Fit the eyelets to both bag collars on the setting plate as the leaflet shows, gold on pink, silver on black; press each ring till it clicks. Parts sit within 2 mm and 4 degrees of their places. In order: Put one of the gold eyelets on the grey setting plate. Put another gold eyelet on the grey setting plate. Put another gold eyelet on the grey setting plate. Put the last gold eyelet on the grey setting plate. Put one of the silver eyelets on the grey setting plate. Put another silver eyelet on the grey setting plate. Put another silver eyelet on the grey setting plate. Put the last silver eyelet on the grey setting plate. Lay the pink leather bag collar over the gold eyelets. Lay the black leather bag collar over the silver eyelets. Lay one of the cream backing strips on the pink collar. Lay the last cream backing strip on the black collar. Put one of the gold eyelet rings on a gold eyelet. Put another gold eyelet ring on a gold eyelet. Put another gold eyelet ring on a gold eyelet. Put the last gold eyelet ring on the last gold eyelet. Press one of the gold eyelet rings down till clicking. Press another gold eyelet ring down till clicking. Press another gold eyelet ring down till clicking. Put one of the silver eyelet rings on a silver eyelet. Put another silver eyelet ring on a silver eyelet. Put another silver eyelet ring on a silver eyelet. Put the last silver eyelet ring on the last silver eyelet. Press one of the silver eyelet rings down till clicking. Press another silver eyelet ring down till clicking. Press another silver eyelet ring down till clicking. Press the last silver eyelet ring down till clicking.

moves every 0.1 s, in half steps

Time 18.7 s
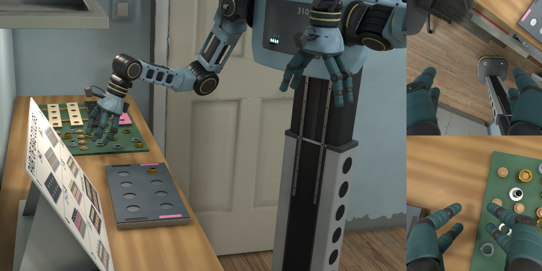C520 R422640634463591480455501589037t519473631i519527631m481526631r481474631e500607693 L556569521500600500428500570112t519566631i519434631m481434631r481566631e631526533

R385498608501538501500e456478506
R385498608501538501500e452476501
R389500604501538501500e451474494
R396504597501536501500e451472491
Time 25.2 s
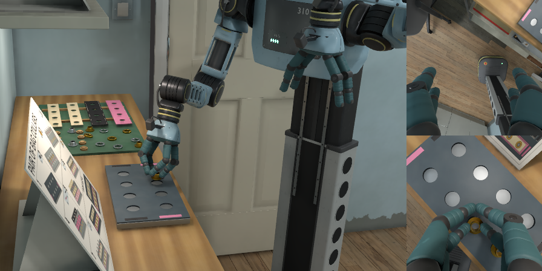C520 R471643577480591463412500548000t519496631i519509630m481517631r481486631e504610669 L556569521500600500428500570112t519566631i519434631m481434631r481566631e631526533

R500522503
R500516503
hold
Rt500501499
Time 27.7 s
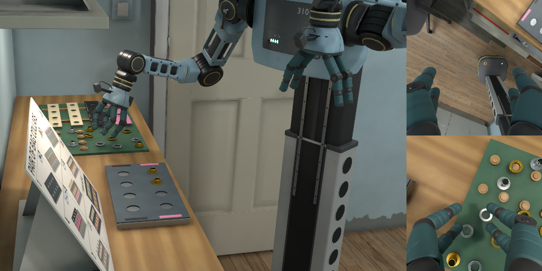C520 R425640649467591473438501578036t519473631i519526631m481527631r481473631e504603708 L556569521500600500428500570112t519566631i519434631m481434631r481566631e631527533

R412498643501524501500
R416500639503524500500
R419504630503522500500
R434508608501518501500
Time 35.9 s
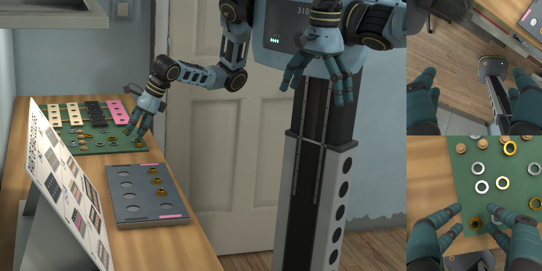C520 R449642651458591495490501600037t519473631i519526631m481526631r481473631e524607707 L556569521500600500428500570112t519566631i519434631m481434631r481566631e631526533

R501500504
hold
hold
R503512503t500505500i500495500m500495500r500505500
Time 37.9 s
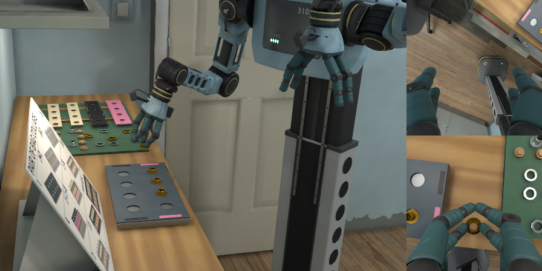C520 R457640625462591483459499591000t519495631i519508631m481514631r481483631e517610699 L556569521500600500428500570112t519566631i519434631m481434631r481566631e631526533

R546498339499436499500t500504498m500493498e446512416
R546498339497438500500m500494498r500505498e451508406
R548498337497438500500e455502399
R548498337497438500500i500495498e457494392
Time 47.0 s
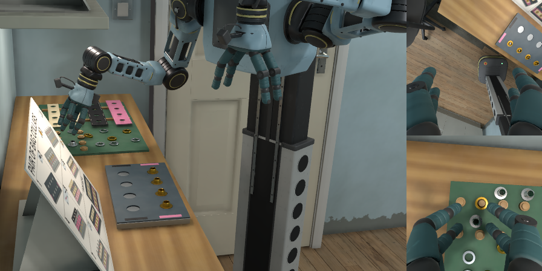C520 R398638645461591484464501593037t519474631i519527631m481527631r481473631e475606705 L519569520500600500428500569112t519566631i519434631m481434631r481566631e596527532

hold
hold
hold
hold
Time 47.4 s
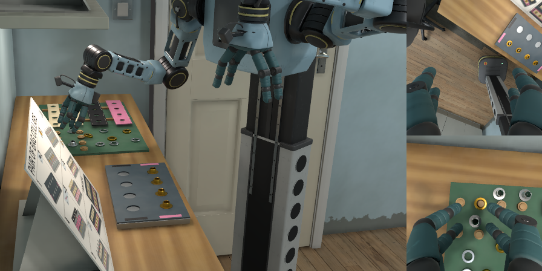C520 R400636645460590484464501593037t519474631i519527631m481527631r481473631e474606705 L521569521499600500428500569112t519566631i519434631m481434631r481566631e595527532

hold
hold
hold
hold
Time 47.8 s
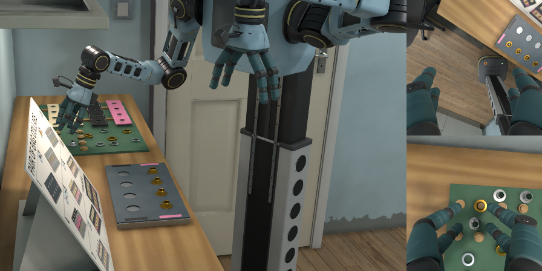C520 R398637645461591485464501593037t519474631i519527631m481527631r481473631e474607705 L519569520500600500428500569112t519566631i519434631m481434631r481566631e595527532

hold
hold
hold
hold
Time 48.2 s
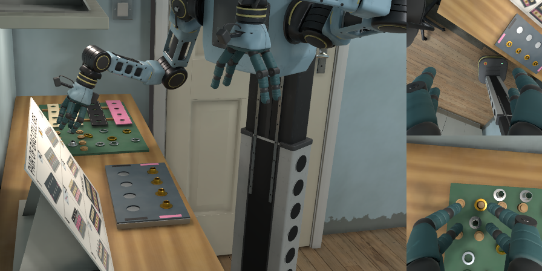C520 R399637645461591485464500593037t519474631i519527631m481527631r481473631e474607705 L520569520500600500428500569112t519566631i519434631m481434631r481566631e595526532

R503508503
R504518504
R505526506
R504526504500502500500
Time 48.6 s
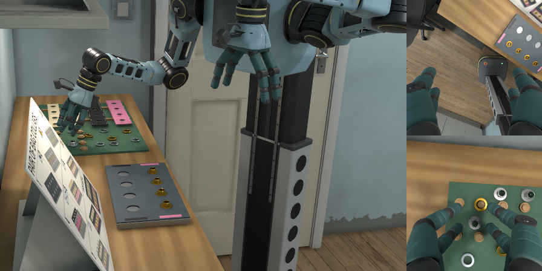C520 R399640645461591485464500593037t519474631i519527631m481527631r481473631e475607705 L520569521500600500428500569112t519566631i519434631m481434631r481566631e595527532

R503518503
hold
hold
hold
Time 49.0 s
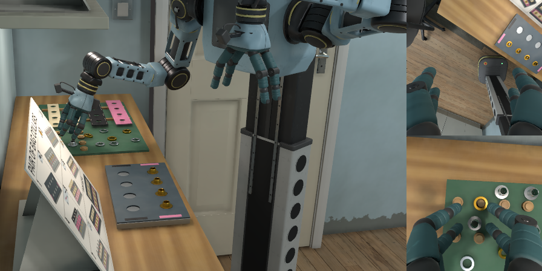C520 R399642645461591485465500594037t519474631i519527631m481527631r481473631e476607705 L520569520500600500428500569112t519566631i519434631m481434631r481566631e595527532

hold
R500512503t500506500i500494500m500495500r500505500
R500522503
R501532501t500506500i500494500m500495500r500505500
R503532503t500506500i500494500m500495500r500505500
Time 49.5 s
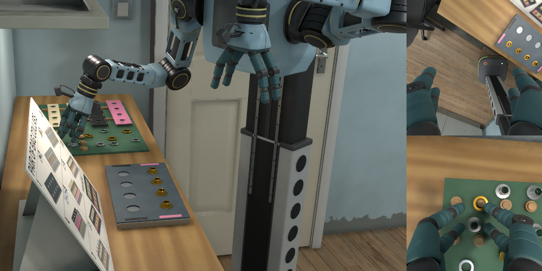C520 R399645645461591485465500594026t519479631i519522631m481522631r481477631e477607705 L520569520500600500428500569112t519566631i519434631m481434631r481566631e595527532

R503526503t500506500i500494500m500495500r500505500
R501516501t500506500i500494500m500495500r500505500
Rt500506500i500494500m500495500r500505500
R501502501t500506500i500494500m500495500r500505500
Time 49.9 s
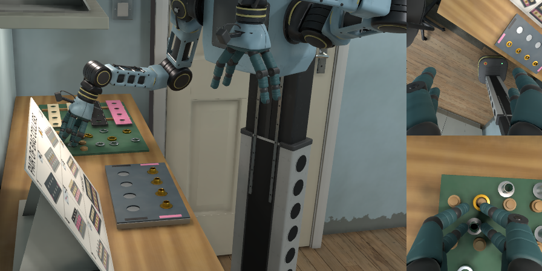C520 R399649645461591485465500594013t519486631i519515631m481517631r481483631e477607704 L520569521500600500428500569112t519566631i519434631m481434631r481566631e595527532

Rt500506500i500494500m500495500r500505500
R501498501t500506500i500494500m500494500r500501500
R506478497500498500500t500506500i500494500m500499500
R515458486500494500500i500494499
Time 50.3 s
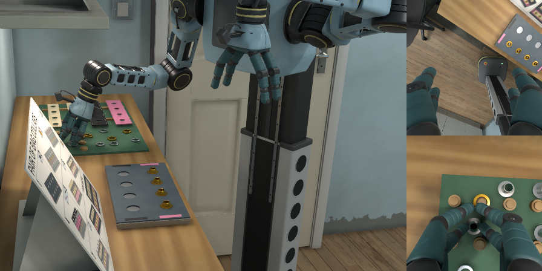C520 R399648645461591485465500594000t519494631i519509632m481515632r481483632e477607705 L520569520500600500428500569112t519566631i519434631m481434631r481566631e595527532

R538450456500482500500t500502499i500496498m500494498r500506498e487498501
R565458426500470500500t500504497i500492496m500489496r500511496e487500495
R587474400500460500500t500502498i500496497m500492497r500507498e489504485
R597486387500454500500e491508476
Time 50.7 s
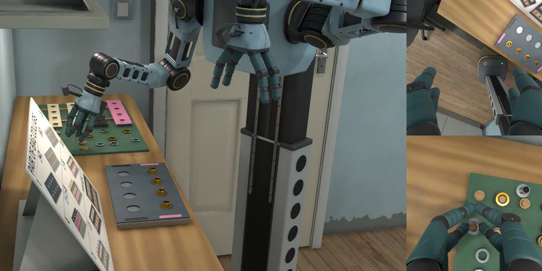C520 R409641634463591480452500588000t519494631i519507631m481514632r481484631e476607704 L520569521500600500428500569112t519566631i519434631m481434631r481566631e595526532

R603494382500450500500e490512466
R604498380499450499500e489514456
R604498380499450499500i500496499e486516447
R603498379499450499500e486514439
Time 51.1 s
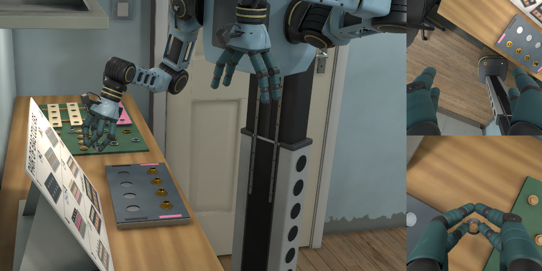C520 R426640614470591471429499570000t519494631i519507630m481514631r481484632e474610697 L520569520500600500428500569112t519566631i519434631m481434631r481566631e595527532

R602498383499452499500e488514432
R594500390499454499500
R579500409499462499500
R560500430497470500500
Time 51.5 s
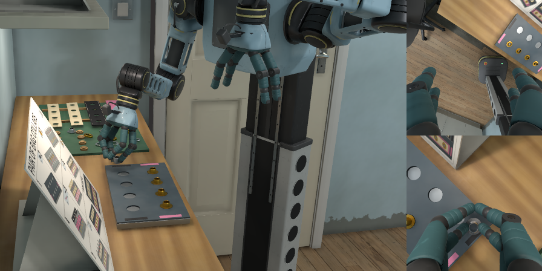C520 R443640594479591464413499549000t519494631i519507631m481514631r481484632e472612685 L520569520500600500428500569112t519566631i519434631m481434631r481566631e595527532

R538500459497482500500
hold
R506500497499496499500
hold
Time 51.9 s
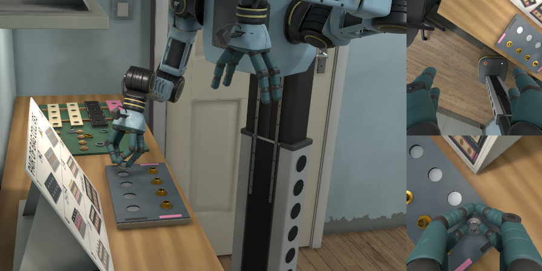C520 R448640589482591462409499542000t519494631i519507631m481514631r481484632e473612682 L520569520500600500428500569112t519566631i519434631m481434631r481566631e595527532

hold
hold
R499510501
R497520503
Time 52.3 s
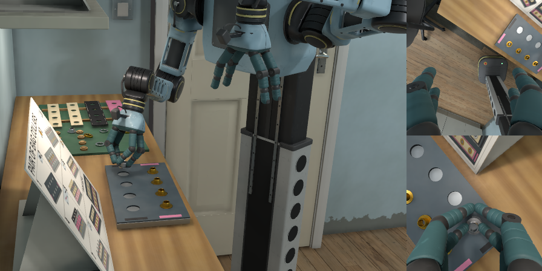C520 R447641589482591462409500541000t519494631i519507631m481514631r481484632e473612682 L520569520500600500428500569112t519566631i519434631m481434631r481566631e595527532

R497526503
R498528504i500497498
R500522503
R500516503
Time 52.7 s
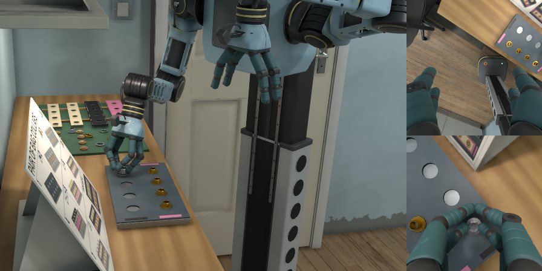C520 R447645589483591462409500541000t519494631i519507630m481514631r481484632e473612683 L520569520500600500428500569112t519566631i519434631m481434631r481566631e595527532

R500510503
hold
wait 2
R500500503t500500499i500499499m500495498r500505498
R500498503t500491500i500507500m500502499r500499499
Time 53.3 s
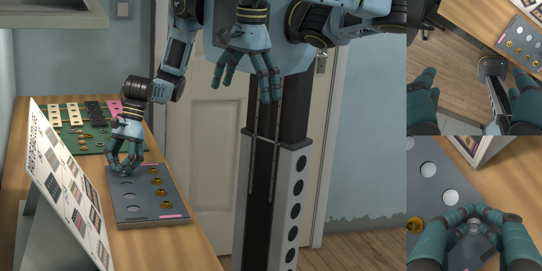C520 R447646589483591462409500541000t519494630i519508630m481514631r481484631e473612683 L520569520500600500428500569112t519566631i519434631m481434631r481566631e595527532

R500496503t500482501i500515501m500510500r500492500
R500490503t500481501i500518501m500513500r500490500
R493476510500504500500m500513500r500489500
R479462522500510500500r500491500
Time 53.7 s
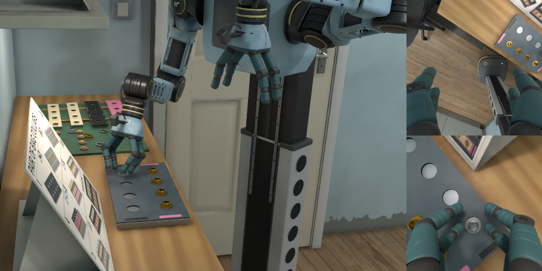C520 R446644589482591462409500542034t519475631i519525631m481526631r481475631e473612683 L520569520500600500428500569112t519566631i519434631m481434631r481566631e595527532

R447464552500520500500m500503500r500497500e486494526
R418476582500532500500e487490548
R395488604500542500500r500501500e490486559
R384496614500546500500m500499500e495486559
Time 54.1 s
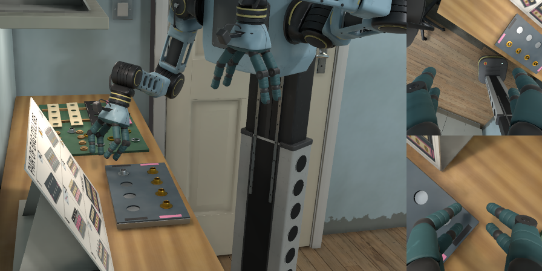C520 R432640603476591466419500559037t519474631i519526631m481527631r481473631e472611690 L520569520500600500428500569112t519566631i519434631m481434631r481566631e595527532

R382498616500548500500e497486552
R379500616501548501500e497486544
R379500616501548501500e495488535
R380500618501548501500e492488527
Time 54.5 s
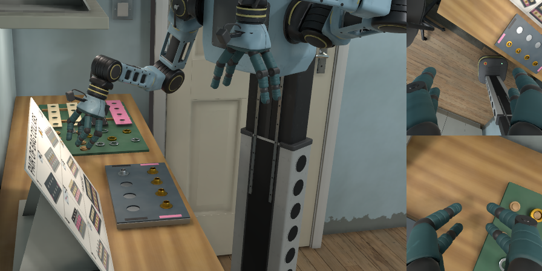C520 R411640623467591474439501579037t519474631i519527631m481527631r481473631e471608698 L520569520500600500428500569112t519566631i519434631m481434631r481566631e595526532

R380500618501550501500e487490518
R380500618501550501500e480490511
R382502616501548501500e474490505
R387504608501546501500e470490500
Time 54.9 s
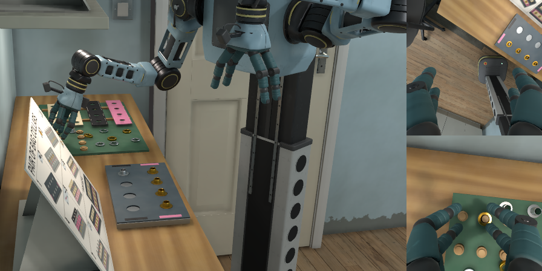C520 R390640643462591484464501593037t519474631i519527631m481527631r481473631e468607701 L520569521500600500428500569112t519566631i519434631m481434631r481566631e595527532

R406508590501538501500
R430510568501530501500
R460508543
hold
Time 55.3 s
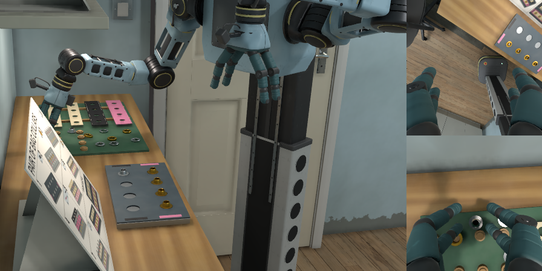C520 R378642654459591491479501598037t519474631i519527631m481527631r481473631e464605700 L520569521500600500428500569112t519566631i519434631m481434631r481566631e595526532

hold
R501500501
hold
hold
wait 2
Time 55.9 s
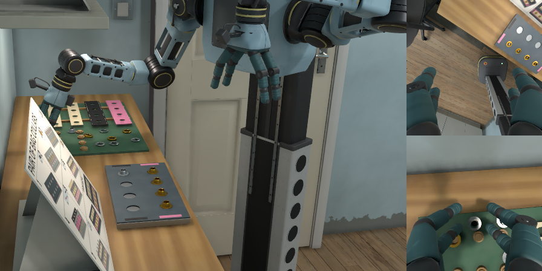C520 R378642654459591491479500598037t519474631i519527631m481527631r481473631e464605700 L520569521500600500428500569112t519566631i519434631m481434631r481566631e595526532

hold
R503498500
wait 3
R501512501t500505500i500495500m500495500r500505500
R503524500
R503532500t500505500i500495500r500505500
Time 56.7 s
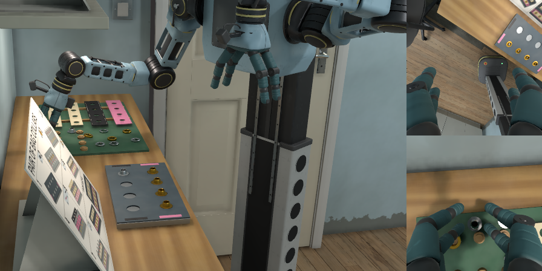C520 R378644654459591491479500598029t519478631i519523631m481523631r481477631e464606700 L520569521500600500428500569112t519566631i519434631m481434631r481566631e595526532

R501532501t500505500i500495500m500495500r500505500
R501524501t500505500i500495500m500496500r500505500
R501516501t500505500i500495500m500495500r500505500
R501508501t500505500i500495500m500496500r500505500
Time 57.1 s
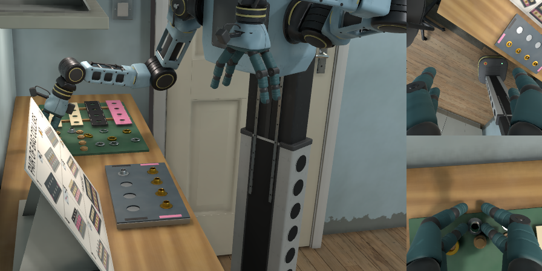C520 R378649654459591491479500598018t519483631i519518631m481518631r481482631e465606699 L520569521500600500428500569112t519566631i519434631m481434631r481566631e595526532

Rt500505500i500495500m500496500r500505500
Rt500505500i500495500m500496500r500505500
R503496500t500505500i500495500m500495500r500505500
R507476496t500505500i500495500m500499500r500501500
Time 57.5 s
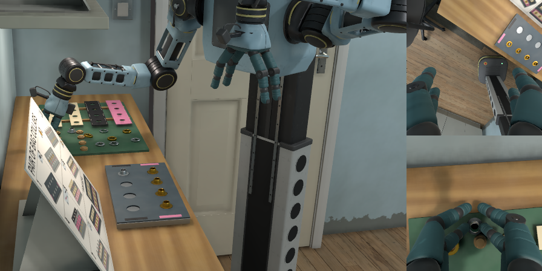C520 R378648654459591491479500598006t519490631i519512631m481516632r481485632e465606699 L520569521500600500428500569112t519566631i519434631m481434631r481566631e595526532

R518456484500496500500t500505500i500495500m500500499
R545450452500486500500t500505500i500495500m500500499e503500503
R575458419500476500500t500504500i500495500e510506496
R598474394500468500500t500501500i500499500m500498500r500503499e517510489
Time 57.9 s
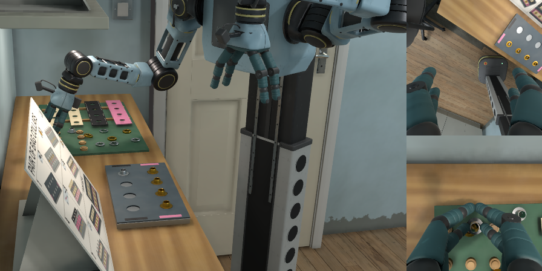C520 R387641644460591488471500596000t519494632i519508632m481517631r481485632e466607699 L520569521500600500428500569112t519566631i519434631m481434631r481566631e595526532

R609486382500466500500t500504498i500494497m500493498r500508497e519514479
R612496376499464499500t500503498i500496498m500494499r500507498e517514471
R613498375499464499500i500496498m500495498r500506498e513516464
R615500374499462499500e511516457
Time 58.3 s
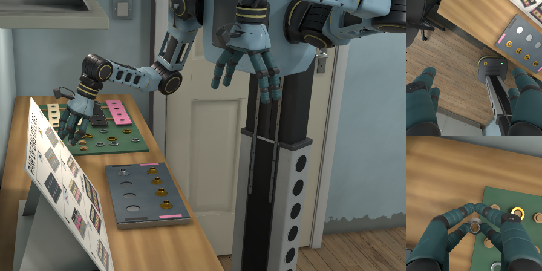C520 R406640623463591480451499587000t519495631i519507631m481516631r481486631e469609695 L520569520500600500428500569112t519566631i519434631m481434631r481566631e595526532

R615500374499462499500e510516449
R615498374499462499500e508514441
R613498375497462500500e508512435
R614498376497462500500e508510430
